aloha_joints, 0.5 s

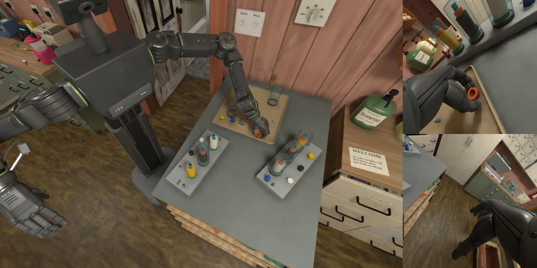R joints 109 113 -81 140 -92 80 -152, 324 -382 1174, 0 0 -100, 100 0 0, 81, tips 13 -10 103, 18 89 104, 3 90 105, -11 90 102, -24 88 86. L joints 67 65 -98 95 35 -47 79, 536 380 879, 0 0 -100, -94 -34 0, 32, tips 13 -16 105, 20 -60 105, 5 -60 106, -8 -34 56, -18 -33 50. Torso joints 799. Base. Camera 697 -198 1651, -41 41 -81, 75 67 -4
[1.177, 1.142, -1.715, 1.661, 0.610, -0.813, 1.376, 0.39, 0.013, -0.016, 0.105, 0.020, -0.060, 0.105, 0.005, -0.060, 0.106, -0.008, -0.034, 0.056, -0.018, -0.033, 0.050, 1.898, 1.972, -1.414, 2.449, -1.598, 1.389, -2.652, 1.00, 0.013, -0.010, 0.103, 0.018, 0.089, 0.104, 0.003, 0.090, 0.105, -0.011, 0.090, 0.102, -0.024, 0.088, 0.086, 0.799, 0.000, 0.000, 0.000]

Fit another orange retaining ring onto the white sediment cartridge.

[1.174, 1.140, -1.715, 1.658, 0.607, -0.810, 1.379, 0.19, 0.012, -0.022, 0.105, 0.020, -0.050, 0.105, 0.005, -0.051, 0.106, -0.008, -0.034, 0.056, -0.018, -0.033, 0.049, 1.898, 1.972, -1.414, 2.450, -1.598, 1.389, -2.652, 1.00, 0.013, -0.010, 0.103, 0.018, 0.089, 0.104, 0.003, 0.090, 0.105, -0.011, 0.090, 0.102, -0.024, 0.088, 0.086, 0.799, 0.000, 0.000, 0.000]
